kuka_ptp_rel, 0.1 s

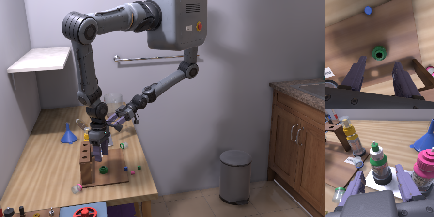R joints 9 14 -66 81 -14 -1 10, 307 178 96, 24 90 -38, 97 -26 0, 60. L joints 49 94 -124 116 -16 -22 109, 101 475 88, 0 0 -100, -26 97 0, 51. Torso joints 656. Base. Camera -843 1400 717, 53 -79 -31, -84 -55 -3

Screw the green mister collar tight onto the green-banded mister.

; hold
